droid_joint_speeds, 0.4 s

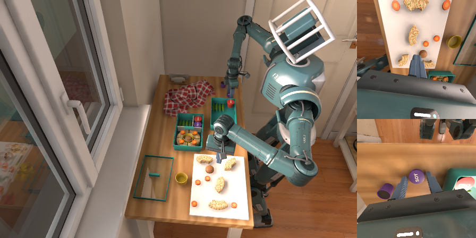R joints 102 60 -120 140 -102 73 67, 286 -212 18, 0 -1 -100, -23 97 -1, 49. L joints 87 84 -73 115 -85 102 -70, 365 398 152, 1 0 -100, 98 -20 1, 0. Torso joints 416. Base. Camera 438 1136 1099, 9 -71 -70, -100 -10 -3

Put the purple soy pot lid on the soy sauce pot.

[-0.03, -0.01, -0.01, -0.01, -0.04, -0.01, 0.01, 0.59, 0.00, 0.00, 0.00, 0.00, 0.00, 0.00, 0.00, 1.00, 0.000, 0.000, 0.000, 0.000]
